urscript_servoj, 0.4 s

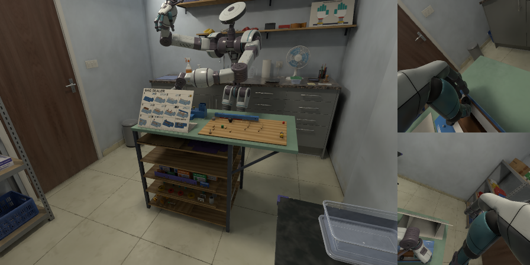R joints 113 47 -57 104 -104 106 -131, 650 -220 1495, 0 0 -100, 100 0 0, 119, tips 21 -14 152, 30 130 154, 6 130 155. L joints 80 17 -84 82 90 -52 -35, 647 -193 916, 0 -3 -100, 4 100 -3, 24, tips 22 -35 153, 34 -81 155, 8 -80 154. Torso joints 544. Base. Camera 1834 1044 1395, -70 -58 -41, -63 78 -4
servoj([1.9774, 0.8266, -0.9915, 1.8146, -1.8210, 1.8565, -2.2793]) # right
rq_move(0) # right
set_thumb([0.021, -0.014, 0.152]) # right
set_index([0.030, 0.130, 0.154]) # right
set_middle([0.006, 0.130, 0.155]) # right
servoj([1.3913, 0.2911, -1.4721, 1.4355, 1.5647, -0.9102, -0.6060]) # left
rq_move(203) # left
set_thumb([0.022, -0.035, 0.153]) # left
set_index([0.034, -0.081, 0.155]) # left
set_middle([0.008, -0.080, 0.154]) # left
set_torso([0.544])
set_base([0.000, 0.000, 0.0000])

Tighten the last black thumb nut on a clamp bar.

servoj([1.9759, 0.8264, -0.9928, 1.8137, -1.8216, 1.8560, -2.2802]) # right
servoj([1.3541, 0.3505, -1.4922, 1.6359, 0.9862, -0.8353, 0.2562]) # left
rq_move(204) # left
set_thumb([0.021, -0.036, 0.154]) # left
set_base([0.000, 0.000, 0.0001])
